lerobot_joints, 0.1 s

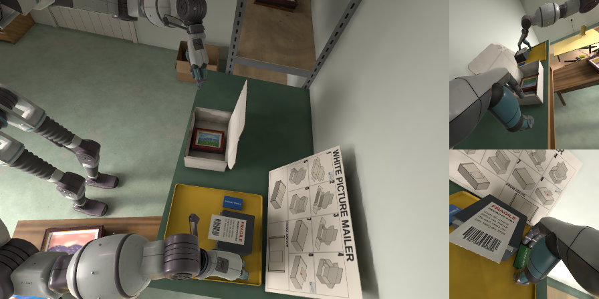R joints 60 37 -23 84 33 -71 20, 861 -382 874, 1 1 -100, 100 -7 1, 75, tips 21 10 153, 30 105 155, 6 105 154. L joints 54 53 -21 113 83 -77 -25, 645 256 1007, 4 -8 -100, -49 87 -9, 33, tips 22 -21 153, 22 -94 154, 8 -54 92. Torso joints 480. Base. Camera 776 -448 1692, 3 51 -86, 98 14 12
{"right_j1.pos": 59.7, "right_j2.pos": 36.5, "right_j3.pos": -23.3, "right_j4.pos": 83.7, "right_j5.pos": 32.9, "right_j6.pos": -71.3, "right_j7.pos": 19.8, "right_grip.pos": 63, "right_thumb_x.pos": 21.0, "right_thumb_y.pos": 9.9, "right_thumb_z.pos": 153.2, "right_index_x.pos": 29.6, "right_index_y.pos": 104.7, "right_index_z.pos": 154.9, "right_middle_x.pos": 5.8, "right_middle_y.pos": 105.0, "right_middle_z.pos": 154.4, "left_j1.pos": 53.8, "left_j2.pos": 52.8, "left_j3.pos": -20.7, "left_j4.pos": 112.9, "left_j5.pos": 82.7, "left_j6.pos": -76.6, "left_j7.pos": -24.5, "left_grip.pos": 27, "left_thumb_x.pos": 21.7, "left_thumb_y.pos": -21.5, "left_thumb_z.pos": 152.9, "left_index_x.pos": 21.7, "left_index_y.pos": -94.5, "left_index_z.pos": 154.2, "left_middle_x.pos": 8.4, "left_middle_y.pos": -54.4, "left_middle_z.pos": 92.4, "t1.pos": 480.1, "forward.pos": 0.0, "left.pos": 0.0, "turn_left.pos": 0.0}

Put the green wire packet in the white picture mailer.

{"right_j1.pos": 59.6, "right_j2.pos": 36.5, "right_j3.pos": -23.3, "right_j4.pos": 83.5, "right_j5.pos": 32.8, "right_j6.pos": -71.0, "right_j7.pos": 19.8, "right_grip.pos": 48, "right_thumb_x.pos": 21.0, "right_thumb_y.pos": 14.6, "right_thumb_z.pos": 153.3, "right_index_x.pos": 29.7, "right_index_y.pos": 100.7, "right_index_z.pos": 154.9, "right_middle_x.pos": 5.8, "right_middle_y.pos": 100.0, "right_middle_z.pos": 154.4, "left_j1.pos": 53.9, "left_j2.pos": 52.7, "left_j3.pos": -20.8, "left_j4.pos": 112.8, "left_j5.pos": 82.7, "left_j6.pos": -76.7, "left_j7.pos": -24.5, "left_grip.pos": 27, "left_thumb_x.pos": 20.8, "left_thumb_y.pos": -21.2, "left_thumb_z.pos": 152.9, "left_index_x.pos": 21.6, "left_index_y.pos": -94.2, "left_index_z.pos": 154.2, "left_middle_x.pos": 8.4, "left_middle_y.pos": -54.4, "left_middle_z.pos": 92.5, "t1.pos": 479.8, "forward.pos": -0.1, "left.pos": 0.1, "turn_left.pos": 0.0}
